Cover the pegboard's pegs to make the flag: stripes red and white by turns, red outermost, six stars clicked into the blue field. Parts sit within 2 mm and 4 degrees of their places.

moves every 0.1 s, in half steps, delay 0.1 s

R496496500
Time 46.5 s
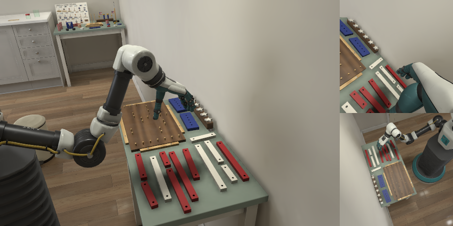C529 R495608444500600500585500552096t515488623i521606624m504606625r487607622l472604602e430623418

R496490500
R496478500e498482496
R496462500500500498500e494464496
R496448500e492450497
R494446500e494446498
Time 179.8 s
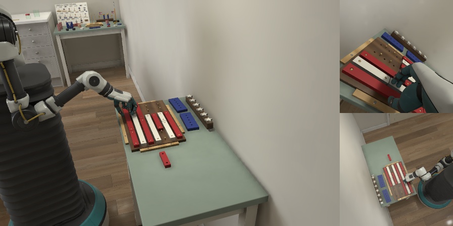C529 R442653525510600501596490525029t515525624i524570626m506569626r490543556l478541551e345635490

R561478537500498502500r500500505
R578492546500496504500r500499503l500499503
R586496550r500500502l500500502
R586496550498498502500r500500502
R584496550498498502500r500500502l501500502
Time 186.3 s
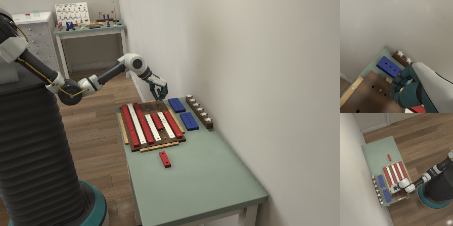C529 R478648551498600499595502530007t515536624i524558625m507557625r490540566l479539559e384621517

R498482502i500515500
R498486502
R498488502t500498500
hold
hold
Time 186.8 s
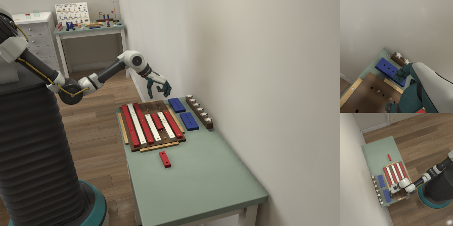C529 R478645551498600499595502530055t515512624i524582626m507582625r490540566l479539559e384621518

hold
R519496507t500503500i500498500m500497500
R543498515t500513500i500488500m500488500
R564500521500502498500m500488500
R572506525t500511500i500489500m500489500
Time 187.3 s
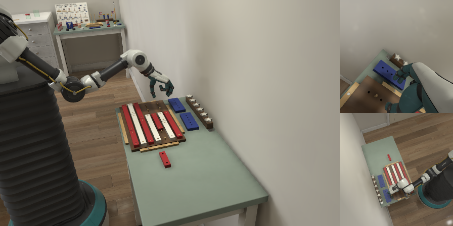C529 R482645553498600499595502530049t515515624i524579626m507579626r490540566l479539559e388617519

R568520523502502496500t500502499i499498499m500498499
R554534518502504496500t501508498i499495499m499495498r500500498l500500498
R531540512t500500499i500498500m500499500r500499500l500500501
R512534505t500507499i500495499m500495499r500500499l500500499
R500522502t501511497i499493498m500493498r500500497l500501498
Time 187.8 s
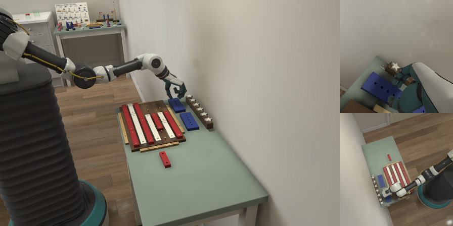C529 R498652558499600500596501528024t516528623i523567625m506567624r490540565l479539559e400605525

Rt500500501i500499500m500499500r500501500l501500500
Rt500504500i500498500m500498500r500500499l500500499
Rt499492503i501505502m500505502r500500502l500500502
Rr500500502
R498502500502500498500
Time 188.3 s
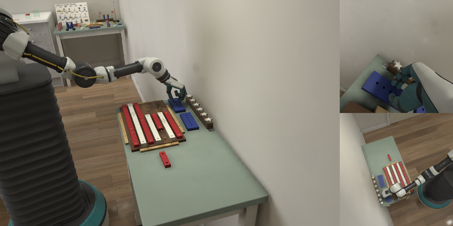C529 R499655558500600500596500528017t516532623i523564625m506564624r490540564l479539558e400605525

R498510500t500498500
R498512500
R498510500
R498506500
R498502500
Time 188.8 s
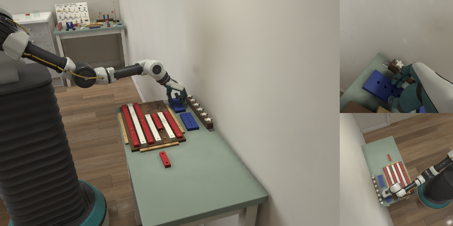C529 R499658558501600501596499528026t515526624i524567626m506567625r490540566l478539560e400605525

R504502502
R510502505
R508502503
R500500502
R496490498t500502500
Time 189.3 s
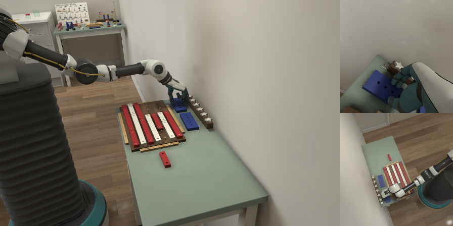C529 R501658559501600501596499528027t515525624i524567626m506567625r490540566l478539560e402601526

R494480498t500495500i500506500m500506500
R494476498500500496500t500485500i500515500m500515500
R492480499502500496500
R492488501
hold
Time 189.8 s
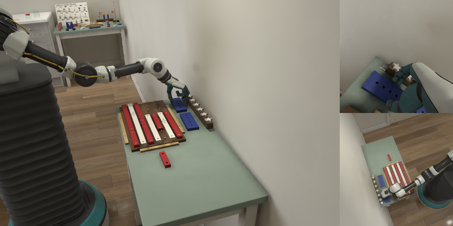C529 R501655559502600501596498528049t515515624i524579626m506580625r490540566l478539560e401604525

hold
hold
R500502502498502498500
R502508504
R502512504500502500500
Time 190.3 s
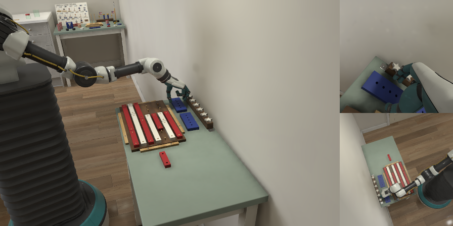C529 R501656559503600501596497527056t515511624i524582626m506582625r490540566l478539560e400604525

R500512500
R498516498
R498520500
R496520500
Rt500506500i500495500m500496501
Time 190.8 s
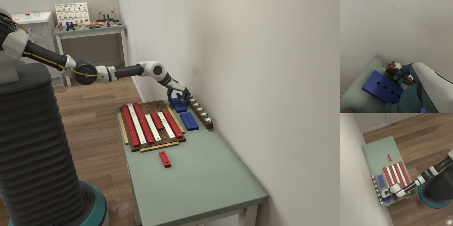C529 R501659559504600501596496526054t515511624i524582626m506579624r490540566l478539560e401602526

Rm500501501
Rt500506500i500495500
Rt499500500i500494500
Rt500504500i500498500m500498500
R498498500t500512499i499495499m500494499r500500498l501500498
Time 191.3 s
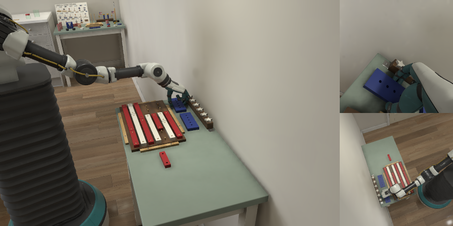C529 R501661559503600501596497526049t515513624i524577626m506577625r490540566l478539560e401602526

Rt502521497i499492498m500491498r500500497
Rt502522496i499491498m500491497l501500497
Rt502523496i499490498m500490497r500500497
Rr500500497l500500498
Rr500500497l500500498
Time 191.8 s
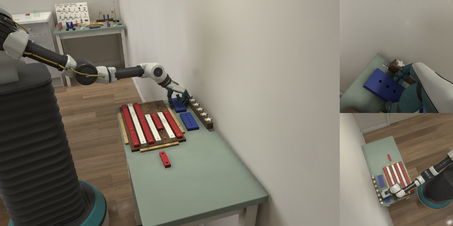C529 R501661559503600501596497526047t515514624i524576625m506576625r490540563l479539557e402602526

Rt501522496r500500497l500500498
hold
R496488500r500501497l500501498
R496472500
R490452499
R473440494498500502500r499501498l500501498
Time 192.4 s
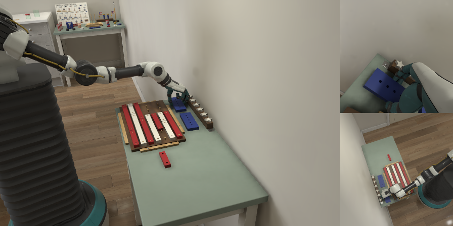C529 R501659559502600501596497526047t515514624i524576625m507576625r490541558l479540553e401603526

R449446486498498504500
R426464478498498504500
R410480471498498504500r500502499
R399490470498498504500
R397498470498498506500
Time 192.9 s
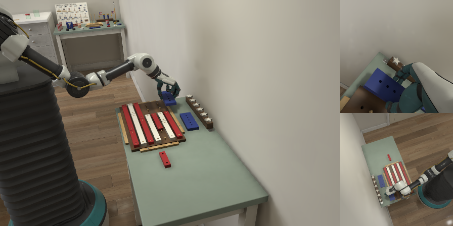C529 R487648554500600500596500527046t515514624i524576625m507576625r490542556l478541551e390616520

R404504473498498506500
R422508478498498506500
R447520484
R467524490498500504500
R484516497
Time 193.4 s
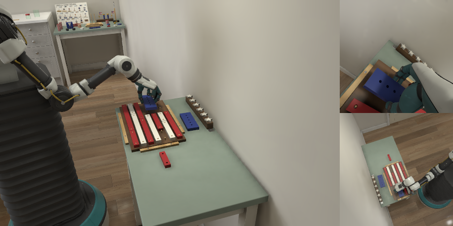C529 R465651547497600499596504529046t515514624i524576625m507576625r490543556l478541551e373627514

hold
hold
hold
R498498502500496498500
R498498502500494496500
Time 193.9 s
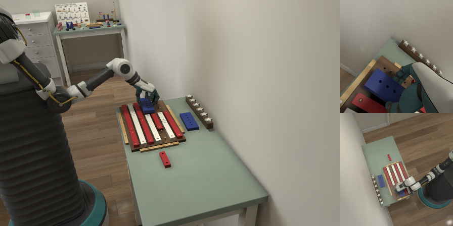C529 R463653546495600498596505528046t515514624i524576625m507576625r490543556l478541551e372628513

R498500502
R498502502
R498504502
R498504500
R498504500
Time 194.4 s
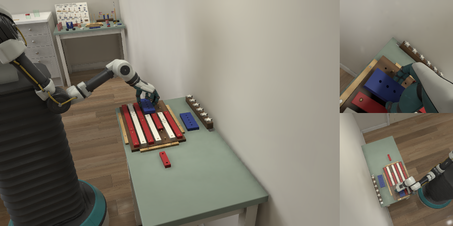C529 R464654547497600498595504531046t515514624i524576625m507576625r490543556l478541551e371628513

R498504500
hold
hold
R498500500t501517497i500493499m499492498
Rt500506500i500497500m500497500
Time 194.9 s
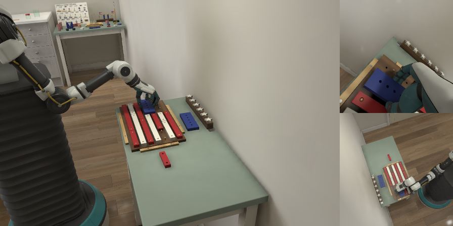C529 R464656547497600498595504531047t515514624i524576625m507576625r490543556l478541551e371629513

Rt500499500i500501500m500501500
Rt500497500i500503500m500503500
Rt500496500i500504500m500504500
hold
Rm500502500
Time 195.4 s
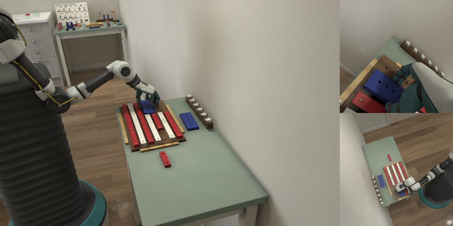C529 R464656547497600498595504531053t515512624i524580625m506579625r490543556l478541551e371629513

Rt500497500
R496496502t500497500
R496482502t500497500
R498466496t500506500i500494500m500494500r500497510l501498509
R504462476500500498500t500513500i500488500m500488500
R510468449502500496500i500488500m500488500
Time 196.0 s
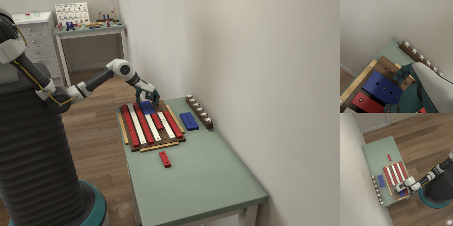C529 R463653546497600498595504531055t515509624i524580625m506580625r490542558l478541553e371628513

R516480421t500511500i500495500m500495500l500500502
R521490402502500496500t500501500i499499500m500499500
R522496396t500506499i499495499m500496499r500500499l500500499
R520496394502500496500t500501500i500499500m500499500r500500501l501500500
R520496396502500496500t500508498i500496499m500496498r500500499l500500499
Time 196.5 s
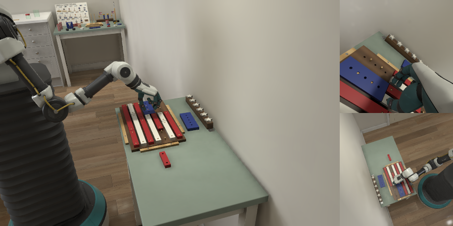C529 R469649525500600499595500531031t515522624i523569625m506569625r490540566l479539560e377628489

R520496398502500496500t500502500i500501500m500500501r500500501l501500500
R522496398t500506499i500497499m500497499r500500499l500500499
R522496396500502496500t501511498i499494499m500494499r500500497l500500497
R522496396502502494500t500501500i500499500m500499499r500500501l500499500
R522496398t499495501i500503501m500503501l500500501
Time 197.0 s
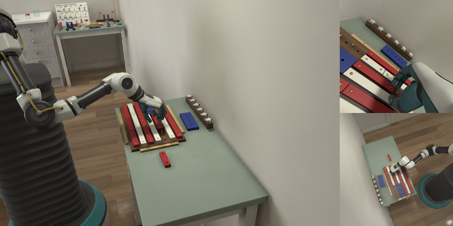C529 R476649496503600500595497531018t516531623i523564624m506564624r490540565l479539558e379614455

R522496398502500496500t499492502r500500502
R522496396
R522496396502500496500
R522498398
R519504410500502496500
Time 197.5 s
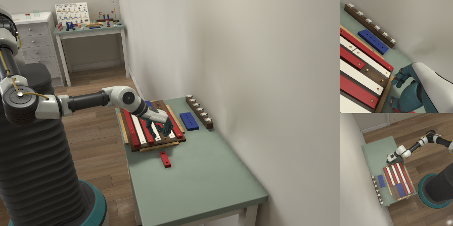C529 R483649468507600502595493530026t515526624i523567625m506567625r490540566l478539559e381591433

R515512429500502494500
R508524451
R504528474500500498500
R499518490
R498504500
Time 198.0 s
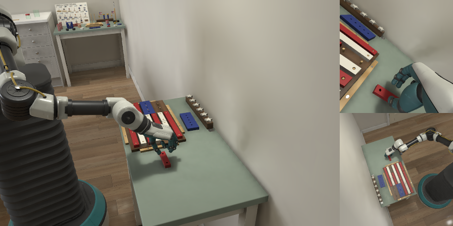C529 R487654451510599503595490530026t515526624i523567625m506567625r490540566l478539559e382588432

hold
hold
hold
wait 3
R498494504
hold
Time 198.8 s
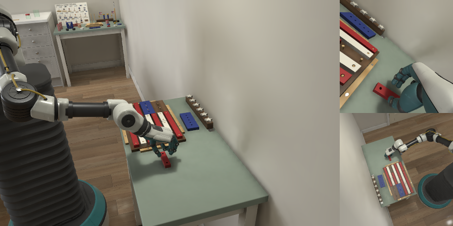C529 R487655450510599503595490530026t515526624i523567625m506567625r490540566l478539559e382589433

R498496502
hold
R498502500502500498500
R498512500
R496524500
R496528502
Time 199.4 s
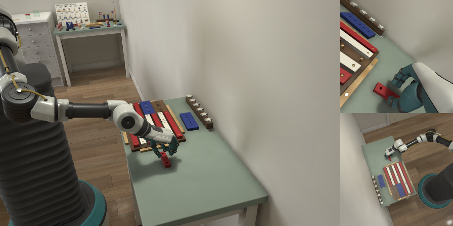C529 R487656450511599504595489530026t515526624i523567625m506567625r490540566l478539559e381590434

R496522502
hold
R498498502
Rt500506500i500496500m500495500
hold
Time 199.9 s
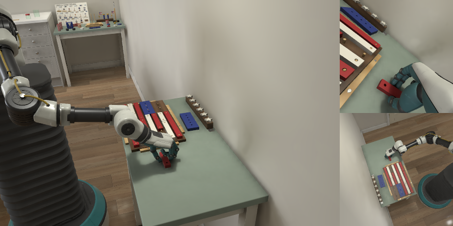C529 R487661450511599504595489530026t515526624i523567625m506567625r490540566l478539559e381595436

Rt500506500i500495500m500495500
Rt500500499i500498500m500500499
Rt501508497i500497499m500497498
Rt501516495i499494498m500493497r500500497l501500497
Rt502522493i499491497m499490496
